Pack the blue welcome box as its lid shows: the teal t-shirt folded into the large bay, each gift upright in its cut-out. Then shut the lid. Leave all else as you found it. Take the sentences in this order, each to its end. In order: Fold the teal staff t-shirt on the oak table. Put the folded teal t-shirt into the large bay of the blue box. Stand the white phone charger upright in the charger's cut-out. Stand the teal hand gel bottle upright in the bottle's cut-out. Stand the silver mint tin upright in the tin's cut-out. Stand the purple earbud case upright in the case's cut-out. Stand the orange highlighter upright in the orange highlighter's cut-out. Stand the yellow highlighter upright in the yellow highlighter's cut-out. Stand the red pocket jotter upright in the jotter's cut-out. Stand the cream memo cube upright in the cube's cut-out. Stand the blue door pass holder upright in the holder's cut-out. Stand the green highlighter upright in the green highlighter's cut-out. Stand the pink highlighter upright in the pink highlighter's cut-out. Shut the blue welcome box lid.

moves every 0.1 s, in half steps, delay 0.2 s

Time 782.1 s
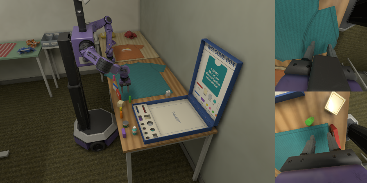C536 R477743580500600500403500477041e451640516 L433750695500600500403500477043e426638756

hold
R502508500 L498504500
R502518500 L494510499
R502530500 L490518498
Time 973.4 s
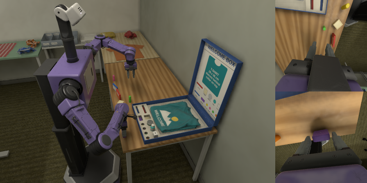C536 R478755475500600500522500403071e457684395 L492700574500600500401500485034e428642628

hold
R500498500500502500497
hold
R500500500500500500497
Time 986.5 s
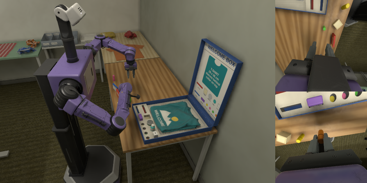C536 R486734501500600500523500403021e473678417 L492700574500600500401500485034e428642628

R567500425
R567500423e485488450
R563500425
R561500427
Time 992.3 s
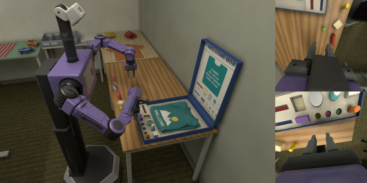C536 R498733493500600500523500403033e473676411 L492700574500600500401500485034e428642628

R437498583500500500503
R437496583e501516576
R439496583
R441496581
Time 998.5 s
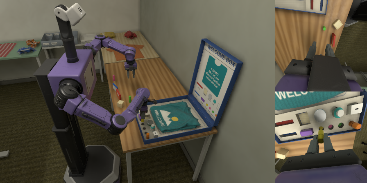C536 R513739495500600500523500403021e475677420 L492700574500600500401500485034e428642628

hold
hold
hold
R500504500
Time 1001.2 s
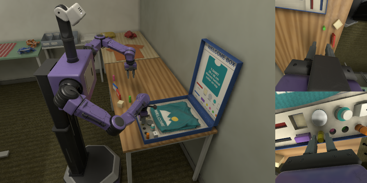C536 R513747495500600500523500403030e474679421 L490701574500600500401500484034e426641628

R500438494 L474530508500494500500
R500440484500502500500 L472532510500492500500
R496446470 L468536512500492500500
R495456450500506500500 L466536513500492500500
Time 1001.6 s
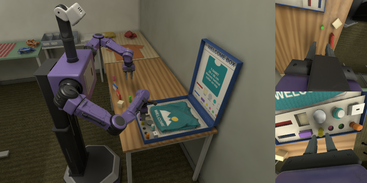C536 R513737494501600500523500403030e476675419 L486706576500600500402500481034e422639629

R493468430500508502500 L464538513500492500500
R491476414500510502500 L462540513500492500500
R491480406500510502500 L460542513500492500500
R491480402498510500500e463490421 L460544513500490500500
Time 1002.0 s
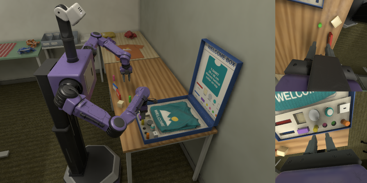C536 R512730485500600500519500402030e474672408 L480713578500600500403500476034e416636629

R490480400498510500500 L458544515500490500500
R488482400498510500500 L458546515500490500500
R488482398500510502500 L458546517500490500500
R488480398500510502500 L458546515500490500500
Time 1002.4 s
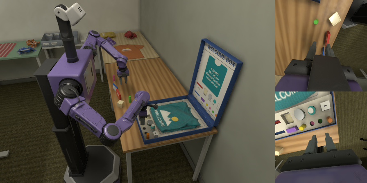C536 R511726468501600500513500401030e467669393 L473721581500600500405500470034e412633629

R488480398500510502500 L460546513500492500500
R488480400500512500500 L464548513500494500500
R489482404500512500500 L468550510500496500500
R491482406498512500500e443476449 L474550508
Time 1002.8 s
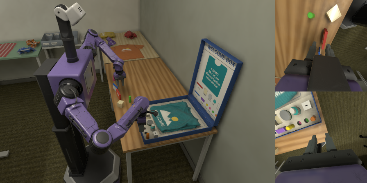C536 R509722449500600500507500400030e457664380 L466729583500600500406500465034e410631628

R491482410498512500500 L482550504500498500500e518512502
R491482412498512502500 L488552504
R491484418500512502500 L494550502
R491486422500510500500 L496548500
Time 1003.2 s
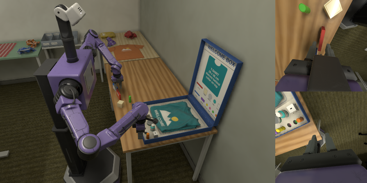C536 R506719433501600500499500400030e447660371 L462738585500600500407500463034e412633629

R491486428500510500500 L498544500
R493486436500510500500 L500540500
R493488444500508500500 L500534500
R495490452500506500500 L500530500
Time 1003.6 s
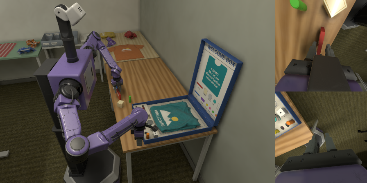C536 R505716419500600500492500400030e439654366 L461747585500600500407500463034e416638629

R495492460498504500500 L500524500
R498494474 L500516500
hold
hold
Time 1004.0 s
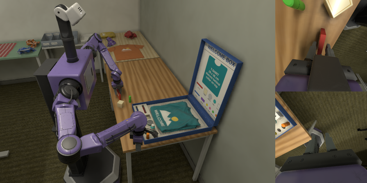C536 R504715411500600500489500401030e434651364 L461752585500600500407500463034e418641629

hold
L502500502500500500497
L506500502
L506500502500500500497
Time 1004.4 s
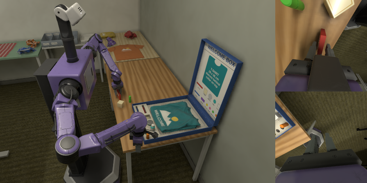C536 R504714410500600500488500401030e434650364 L461753585500600500407500463031e418641629

hold
L500498500500500500497
hold
L500500500500500500497
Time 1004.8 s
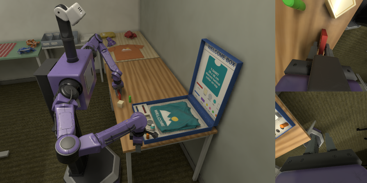C536 R504714410500600500488500401030e434650364 L462753585500600500407500463025e418641629

L500500500
L500500500500500500497
hold
L500500500500500500497
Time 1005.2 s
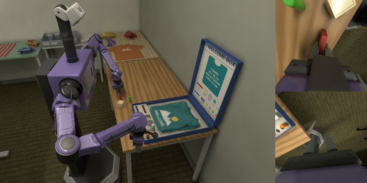C536 R504714410500600500488500401030e434650364 L462753585500600500407500463019e418641629

hold
L500500500500500500497
hold
L500500500500500500497
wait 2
L500488500
L500474500
L500458500
L500452500
L500444500
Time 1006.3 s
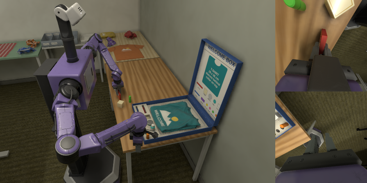C536 R504714410500600500488500401030e434650364 L462750585500600500407500463018e416639629

L500440498
L504438496e476464496
L508440492
L522450482500502500500
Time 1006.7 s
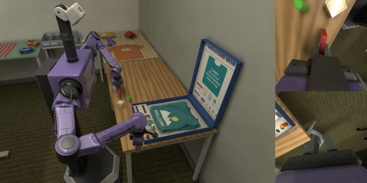C536 R504714410500600500488500401030e434651364 L462740585500600500407500463018e411633629

L536460469500504500500
L551478457
L563490449500504500500
L571498441500506500500
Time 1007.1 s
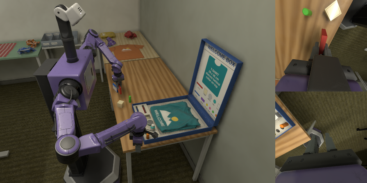C536 R504714410500600500488500401030e434651364 L465732582500600500407500464018e411632629

L575500437500506500500
L577500435500506500500
L577500435500506500500
L577498435500506498500
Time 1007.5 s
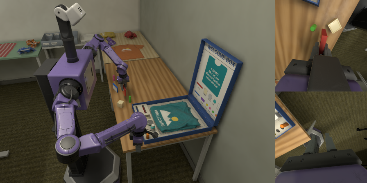C536 R504714410500600500488500401030e434651364 L478731571500600500406500467018e428647628

L575498437500506498500e579560463
L575500437500506498500e577554459
L575500437500506500500
L575500437500506500500
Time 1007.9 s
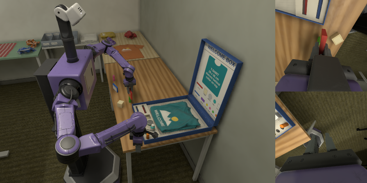C536 R504714410500600500488500401030e434651364 L492730559500600500404500471018e442657622

L571498439500506500500
L569500441500506498500
L565500445500506498500
L557506451
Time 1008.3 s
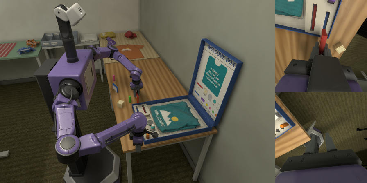C536 R504714410500600500488500401030e434651364 L505731548499600500403499474018e456663612

L547514459498504500500
L536526469
L524536482
L512544490500500498500
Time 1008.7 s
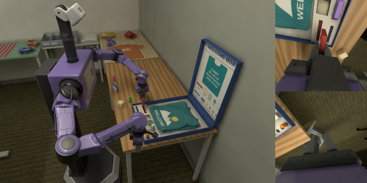C536 R504714410500600500488500401030e434651364 L515732540499600500403499477018e464666604

R498500500 L506546496
L502544498
L500538500
L500524500
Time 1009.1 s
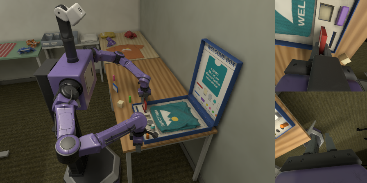C536 R504714410500600500488500401030e434651364 L518740538500600500403500477018e465669601

hold
hold
hold
L500500502
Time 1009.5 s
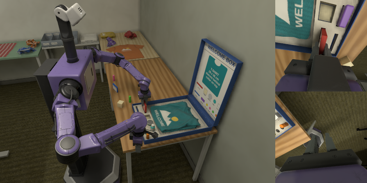C536 R504715410500600500488500401030e434651364 L518744538500600500403500477018e465671600

L500502502
L500504502
L500506500
L500510500
L500514500
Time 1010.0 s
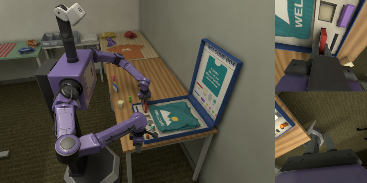C536 R504715410500600500488500401030e434651364 L518745538500600500403500477018e465671600

L500518500
L500520500
L500522500
L500520500
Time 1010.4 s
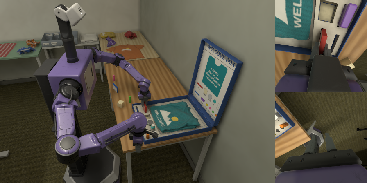C536 R504715410500600500488500401030e434651364 L518748538500600500403500477018e465672599

L500516500
L500512500
hold
hold
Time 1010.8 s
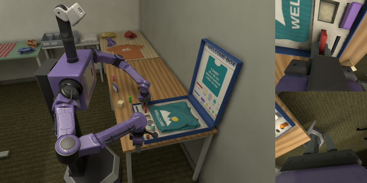C536 R504715410500600500488500401030e434651364 L518751538500600500403500477018e464674598

hold
L500500500500500500511
hold
hold
hold
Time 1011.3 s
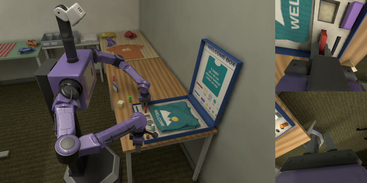C536 R504715410500600500488500401030e434651364 L518752538500600500403500477029e464674598

hold
hold
hold
hold
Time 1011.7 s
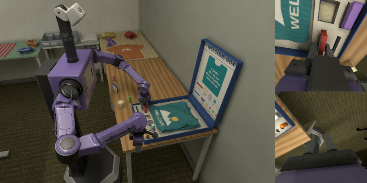C536 R504715410500600500488500401030e434651364 L518752538500600500403500477029e464674598

L500486500
L500472500
L500456500e498488510
L498448502
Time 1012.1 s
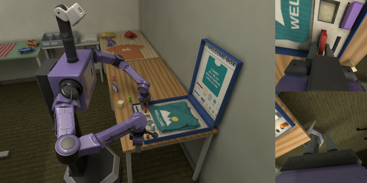C536 R504715410500600500488500401030e434651364 L518751538500600500403500477029e464674598

L492444504
L484446506500504500505
L466458511500512500500
L448470519500522502506
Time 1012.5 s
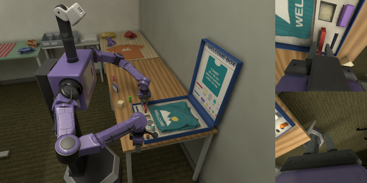C536 R504715410500600500488500401030e434651364 L517741538500600500403500477031e464669602

L430484525500528502500
L420490529500532500506
L410496531500534500500
L408496533500534500505
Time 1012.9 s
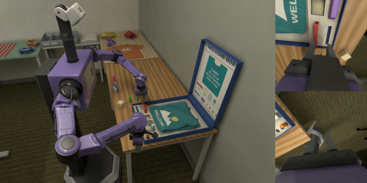C536 R504715410500600500488500401030e434651364 L508736542500600500400500490046e458665610

L406496533500536502500
L404496533500536502506
L404494533500536502500
L406496533500534502506
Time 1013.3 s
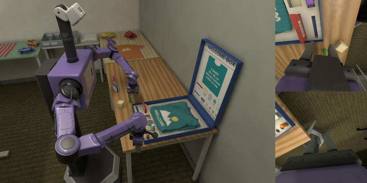C536 R504715410500600500488500401030e434651364 L492735547501600500401501512057e448660618

L412498531500534500500
L420506529500532500500
L438524523502524500500
L458544515502514502500
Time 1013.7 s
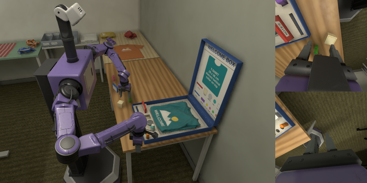C536 R504715410500600500488500401030e434651364 L476735553501600499406501533063e436654625

L480560506500506502500
L492568504e504530492
L498568502
L498562500
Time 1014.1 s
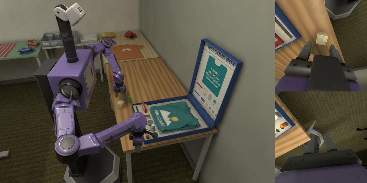C536 R504714410500600500488500401030e434651364 L468743556500600500409500541063e434655625

L500550500
L502540500
L500526500
hold
